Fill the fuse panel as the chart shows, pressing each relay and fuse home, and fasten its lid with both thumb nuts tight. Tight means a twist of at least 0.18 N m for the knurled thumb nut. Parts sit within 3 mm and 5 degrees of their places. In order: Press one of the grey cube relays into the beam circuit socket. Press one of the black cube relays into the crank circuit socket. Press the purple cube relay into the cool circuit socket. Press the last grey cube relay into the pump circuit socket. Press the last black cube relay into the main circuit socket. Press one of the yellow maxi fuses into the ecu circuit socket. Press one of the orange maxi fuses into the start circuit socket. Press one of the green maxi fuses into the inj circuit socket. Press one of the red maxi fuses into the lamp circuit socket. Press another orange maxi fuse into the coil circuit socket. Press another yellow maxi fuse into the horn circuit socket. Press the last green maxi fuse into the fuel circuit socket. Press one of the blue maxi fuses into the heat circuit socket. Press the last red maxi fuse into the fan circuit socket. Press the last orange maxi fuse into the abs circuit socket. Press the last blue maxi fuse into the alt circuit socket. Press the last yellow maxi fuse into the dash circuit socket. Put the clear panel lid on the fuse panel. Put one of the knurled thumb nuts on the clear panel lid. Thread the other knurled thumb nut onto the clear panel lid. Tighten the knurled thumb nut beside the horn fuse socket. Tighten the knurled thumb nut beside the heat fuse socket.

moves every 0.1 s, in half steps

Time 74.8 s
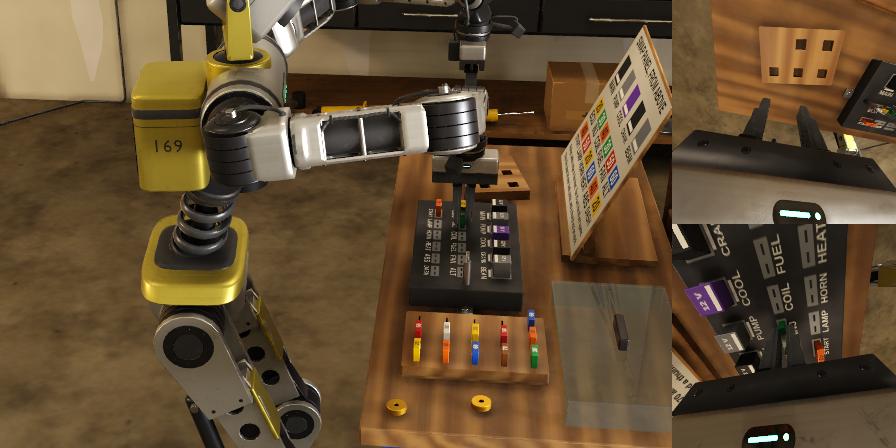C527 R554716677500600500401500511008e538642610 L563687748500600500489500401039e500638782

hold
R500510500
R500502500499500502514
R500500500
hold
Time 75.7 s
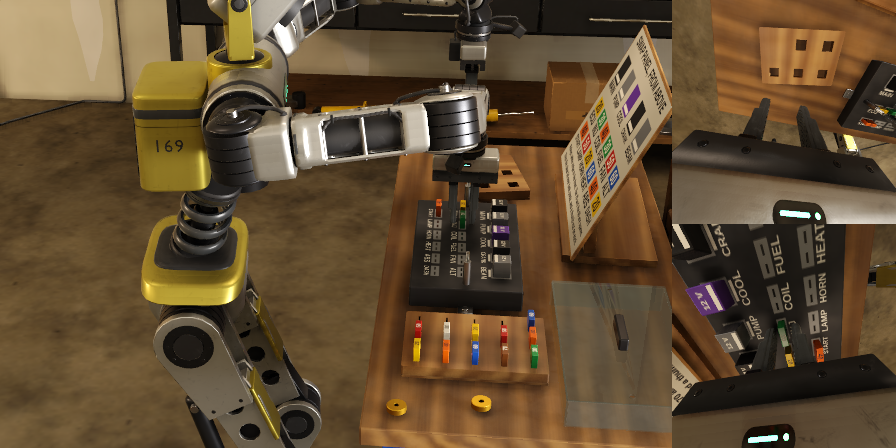C527 R554714677500600500401500511022e538641610 L564687749500600500489500401039e500638782

R498458489e495472485
R492454476500500500504
R485466447
R476486417
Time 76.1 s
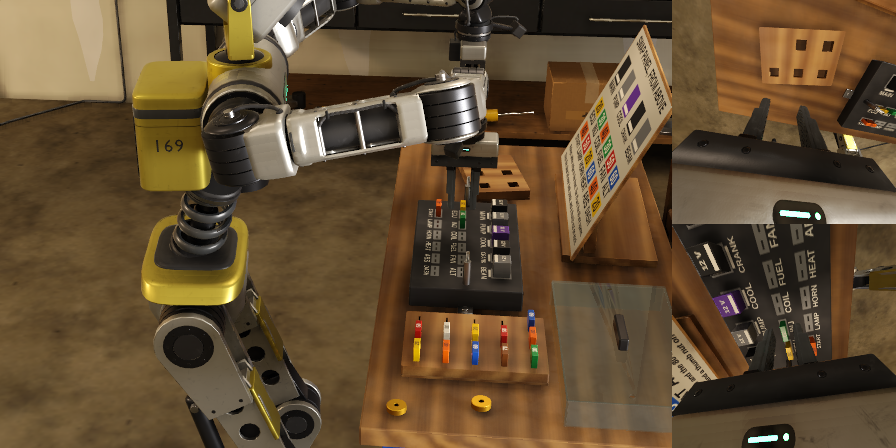C527 R552706671500600500401500511026e537635603 L564687749500600500489500401039e500638782

R468498395
R467500387
R466502381
R466502381e448496389
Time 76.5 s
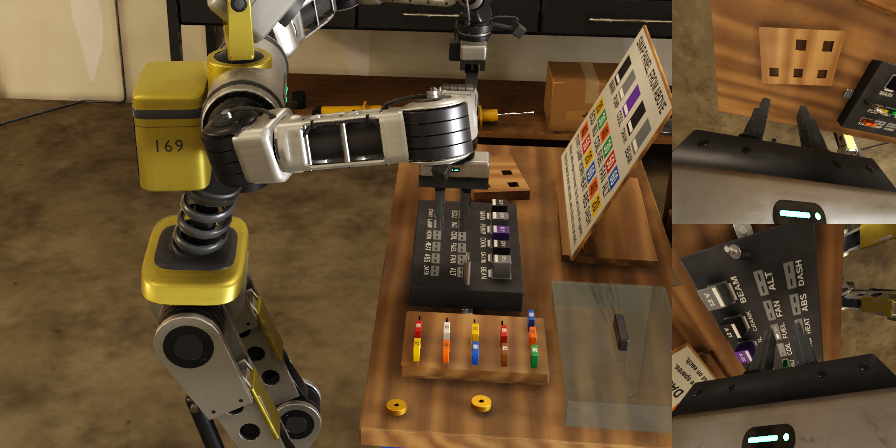C527 R546706651500600500401500511026e531633579 L564687749500600500489500401039e500638782

R466500381e436496391
R464500380e425504393
R464502380e414514398
R466502381
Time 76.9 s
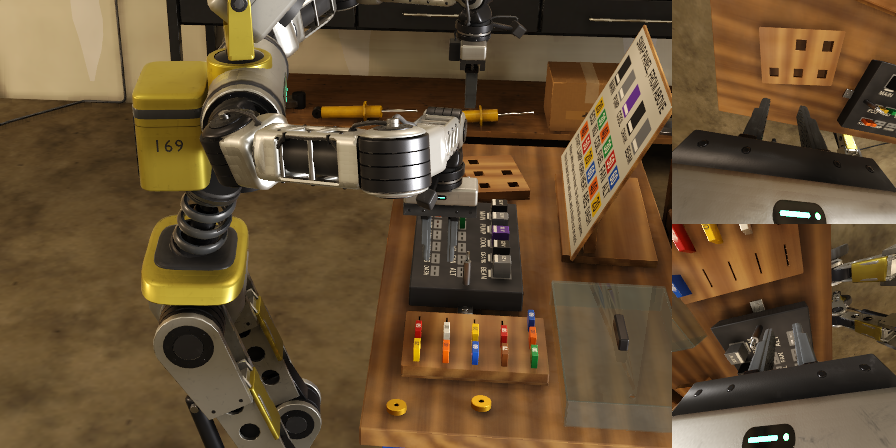C527 R538706623500600500401500511026e515634556 L564687749500600500489500401039e500638782

R466502381
R466502384
R471510402
R476520424
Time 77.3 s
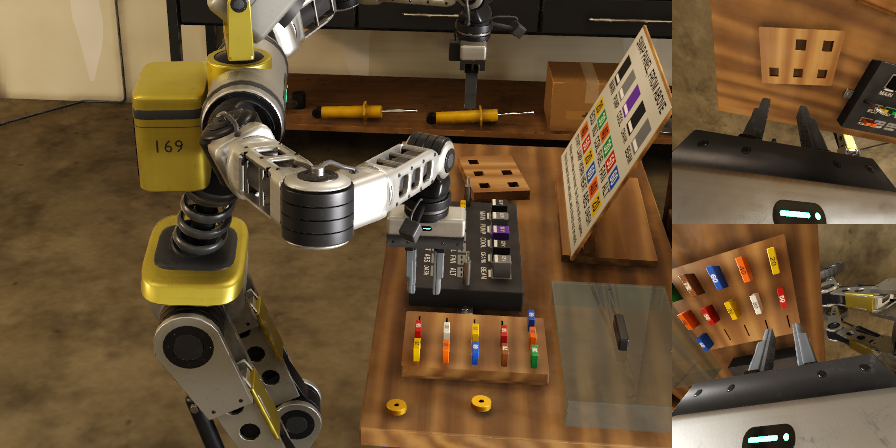C527 R531706602500600501401500511026e491642540 L564687748500600500489500401039e500638782

R488528453
R495528478
R499518494
hold
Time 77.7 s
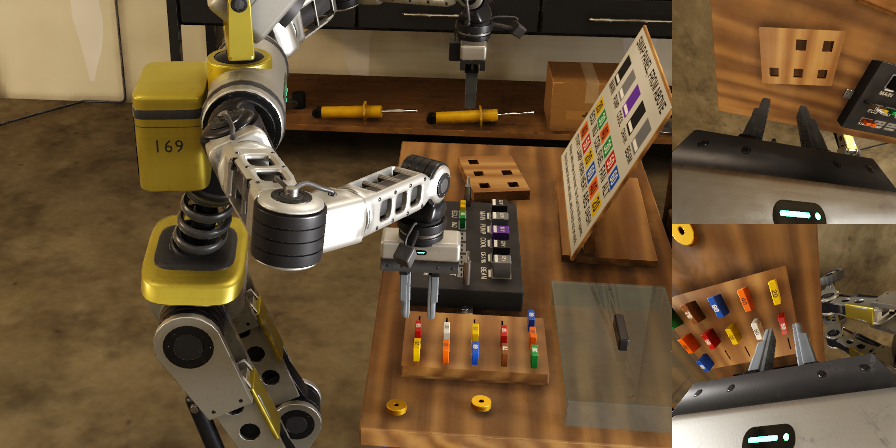C527 R529711593500600500401500511026e485646537 L564687749500600500489500401039e500638782

R500502500
hold
hold
R502506501
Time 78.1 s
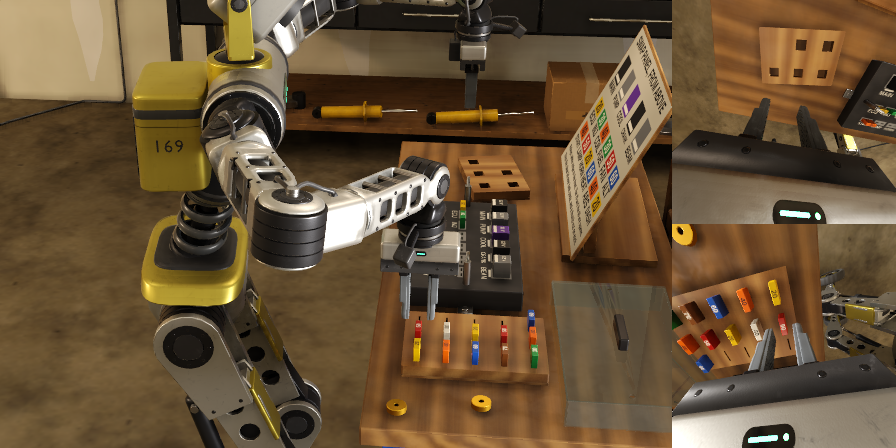C527 R529712593500600500401500511026e485646537 L564687749500600500489500401039e500638782

R503516499
R501528498
R500534500
R500528500
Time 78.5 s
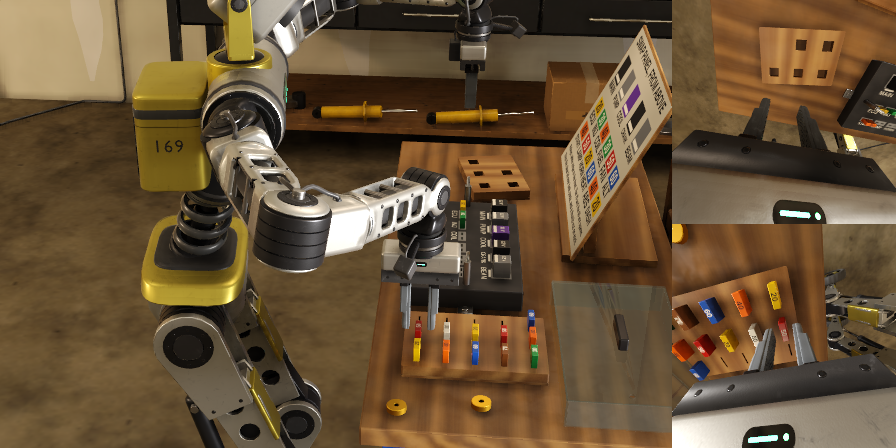C527 R529716593499600500401499511026e486647537 L564687749500600500489500401039e500638782

R500520500
R500510500
R500504500
hold
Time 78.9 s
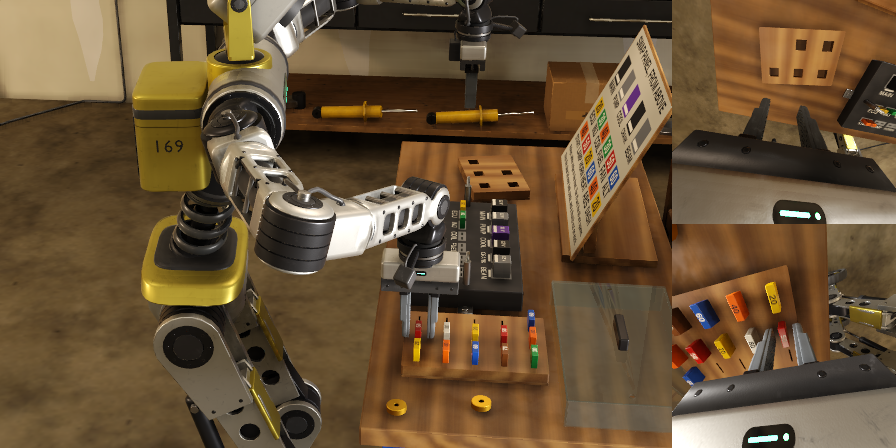C527 R529720593500600500401500511026e487647538 L564687749500600500489500401039e500638782

R500500500500500500474
hold
hold
hold
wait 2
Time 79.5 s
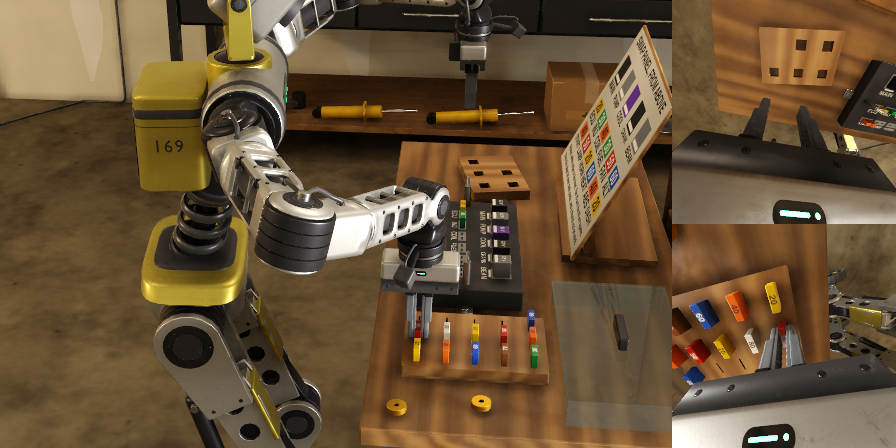C527 R529720593499600500401500511008e487647538 L564687749500600500489500401039e500638782

R500484500
R502464501e494488498
R502438508e499478502
R503424521500500500500
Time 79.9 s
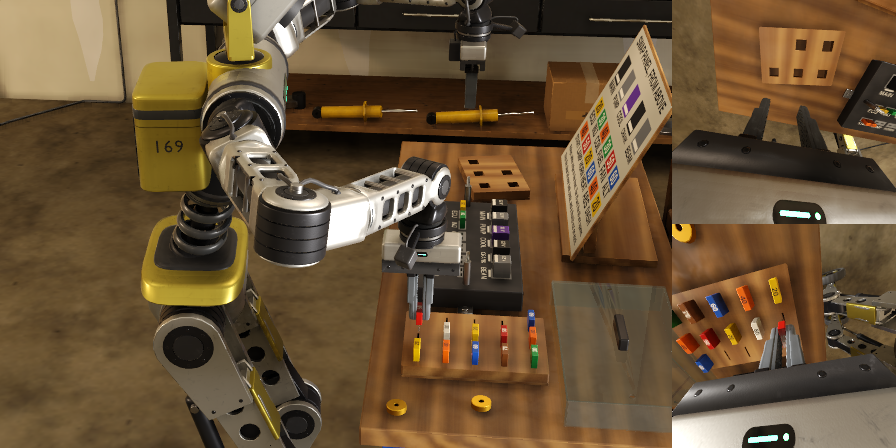C527 R529710595500600500401500511008e486645537 L564687749500600500489500401039e500638782

R506438552
R513464583
R519484609
R522496622
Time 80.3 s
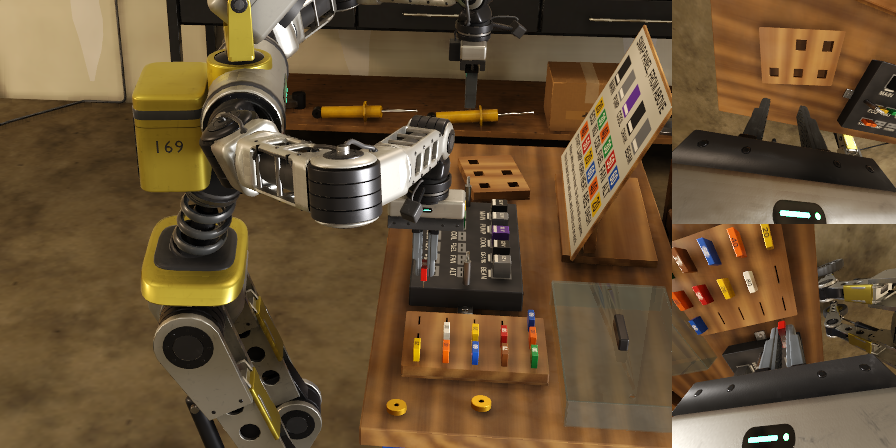C527 R532703610500600499401500511008e502637546 L564687749500600500489500401039e500638782

R522500627e613462598
R521500629e600470607
R521500629e587482615
R521502629e573490618
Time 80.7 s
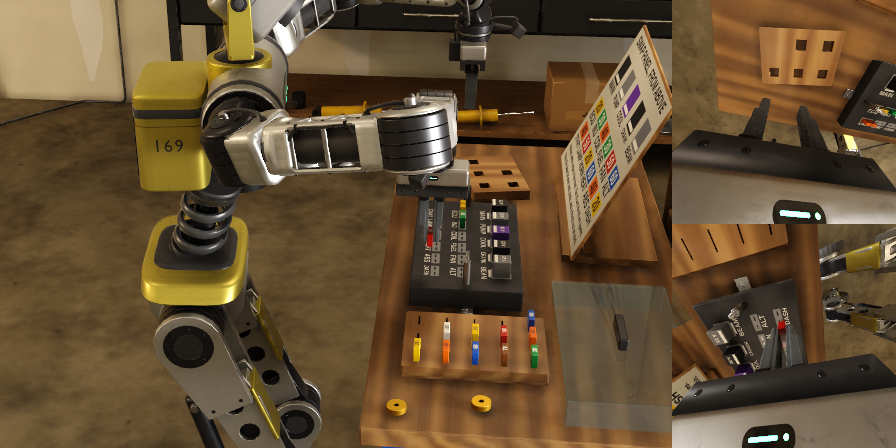C527 R537703640499600499401500511008e524630569 L564687749500600500489500401039e500638782

R523500628e559494621
R523500628e548502620
R523500625e536506617
R519504616e524510609
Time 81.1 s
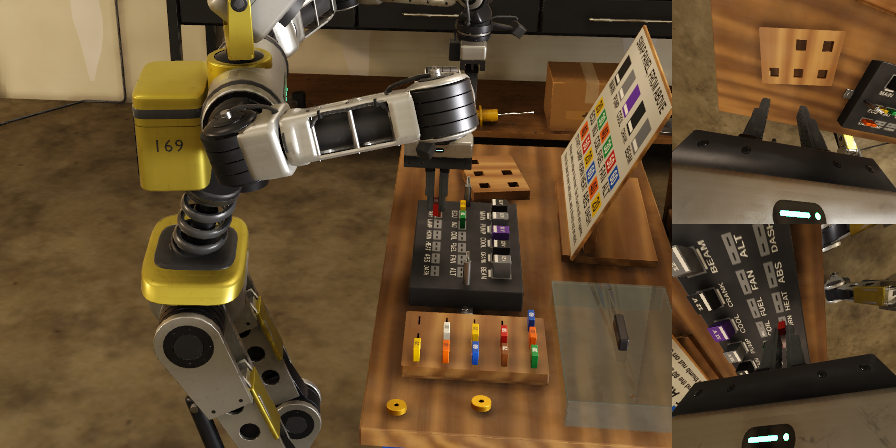C527 R541703667499600499401499511008e535630595 L564687749500600500489500401039e500638782

R517516590
R514530559
R510536528
R504536508
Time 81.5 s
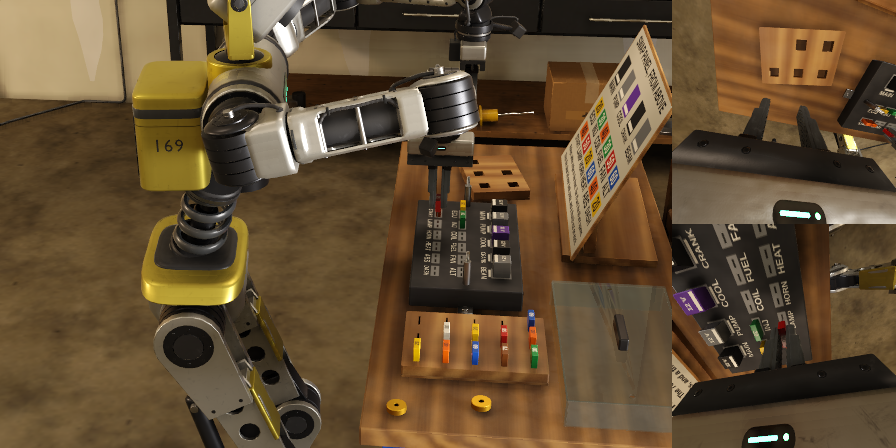C527 R543709679500600499401500511008e537634609 L564687749500600500489500401039e500638782

R502522501
hold
hold
R501500498
R501504498
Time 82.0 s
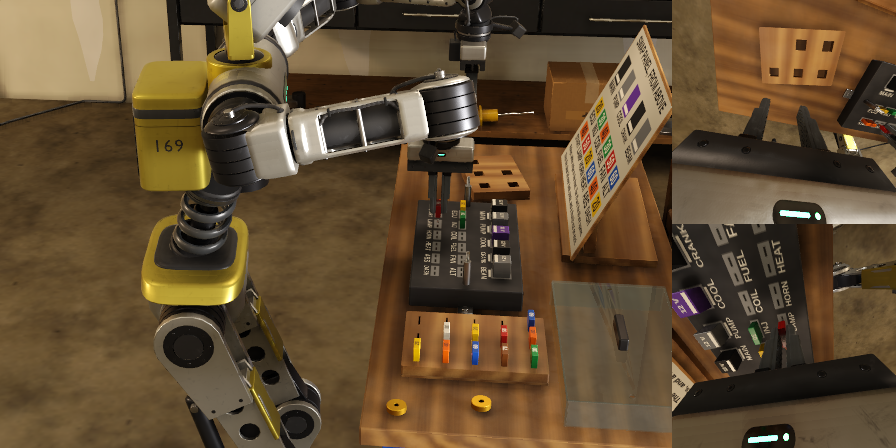C527 R543711679500600500401500511008e537636610 L564687749500600500489500401039e500638782

R501508498
R500510500
R500512500
R500512500
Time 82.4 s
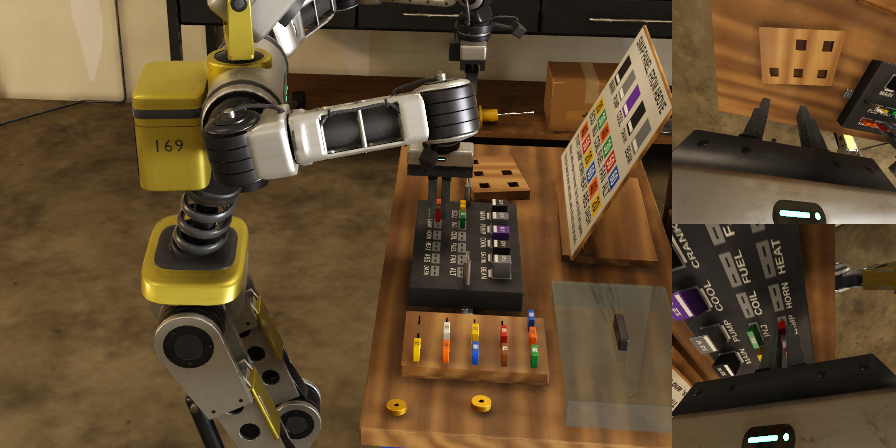C527 R543713678500600500401500511008e538637610 L564687749500600500489500401039e500638782

R500512500
R500514500
R500516500
R500516500
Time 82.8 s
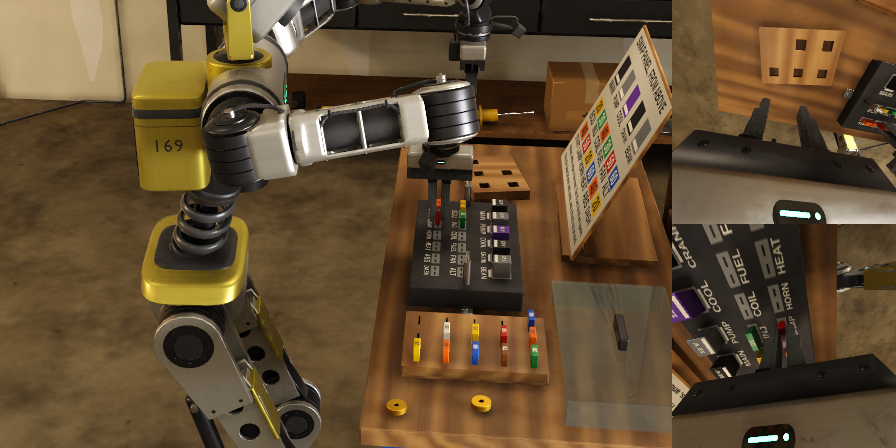C527 R543714678500600500401500511008e538638610 L563687748500600500489500401039e500638782

R500520500
R500524500
R500526500
hold
hold
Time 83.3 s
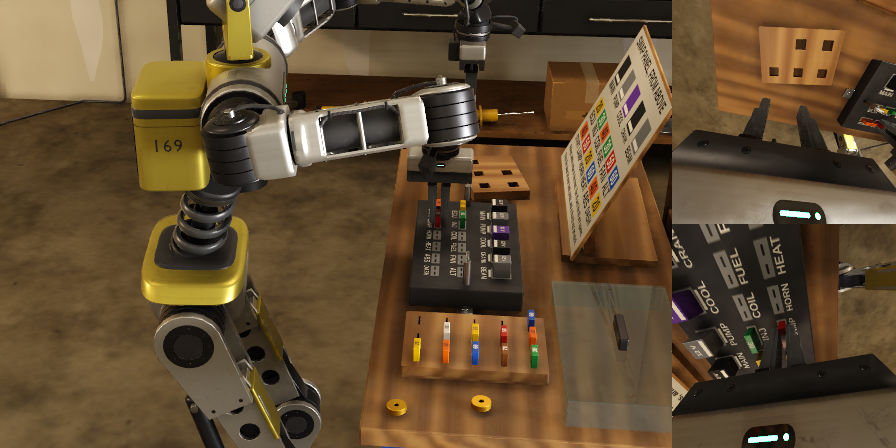C527 R543716678500600500401500511008e538639610 L563687748500600500489500401039e500638782

hold
R500510500
R500502500500500500514
R500500500
hold
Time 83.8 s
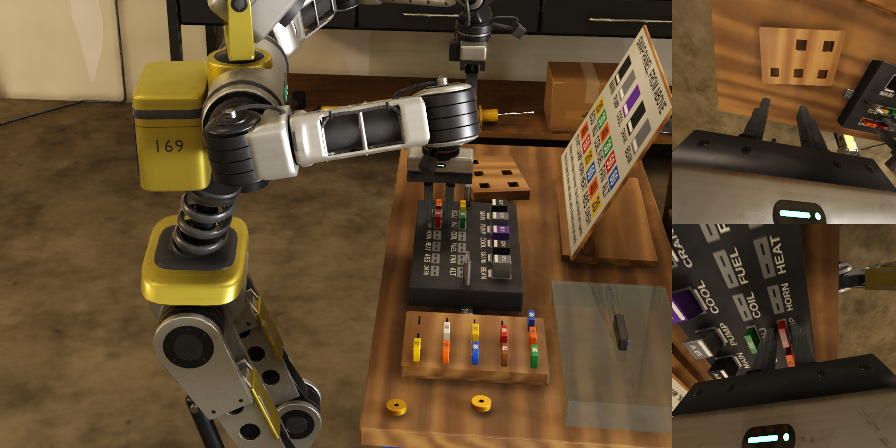C527 R543716678500600500401500511022e538639610 L564687749500600500489500401039e500638782

hold
R500496500
R500482500
R501462498
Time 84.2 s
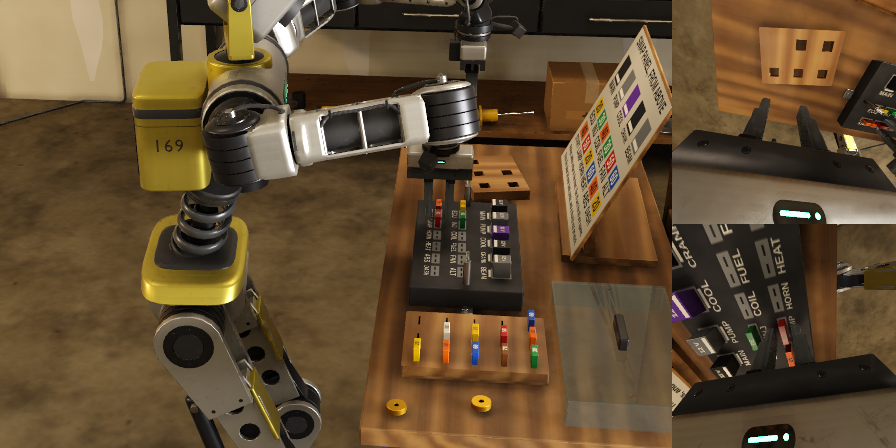C527 R543713678500600500401500511022e538638610 L564687749500600500489500401039e500638782

R504436486
R510420471500500500504
R520436437
R529462404
